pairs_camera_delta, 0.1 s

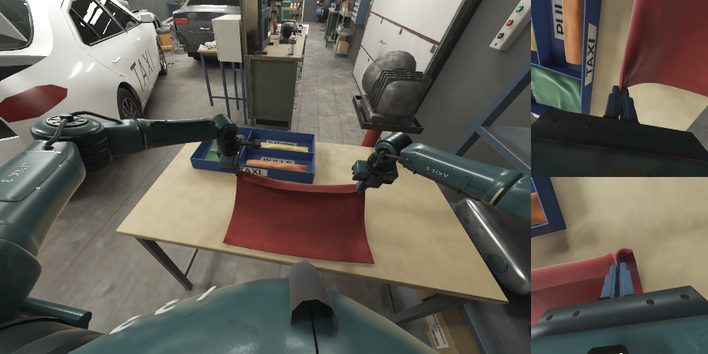R 327 35 654, 5 52 85, 99 12 -13, 4. L -106 -27 708, 4 52 86, -17 85 -50, 4. Base. Head 10 45. Camera 628, 0 -71 -71

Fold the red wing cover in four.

R: position x=+1 y=+0 z=+3 rotation rx=+0.0 ry=+0.0 rz=-0.1 grip=-2 | L: position x=+0 y=-1 z=+3 rotation rx=+0.5 ry=+0.0 rz=+0.0 grip=-2 | base forward=+0 left=+0 turn_left=+0.0
